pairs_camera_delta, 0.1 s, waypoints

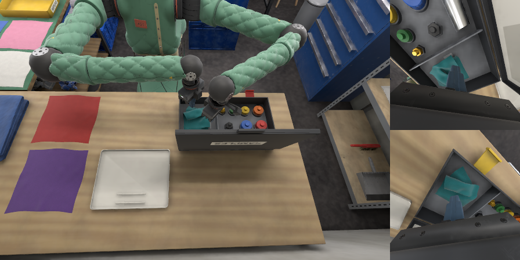R -13 -116 832, 1 49 87, 64 -67 37, 0. L 72 -50 804, -8 42 90, -64 67 -37, 0. Base. Camera 825, 4 -42 -91

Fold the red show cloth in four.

R: position x=-5 y=+13 z=-4 rotation rx=+1.1 ry=-3.6 rz=-8.2 | L: position x=+2 y=-3 z=+4 rotation rx=+1.3 ry=-4.3 rz=-7.9 | base forward=+0 left=+0 turn_left=+0.0
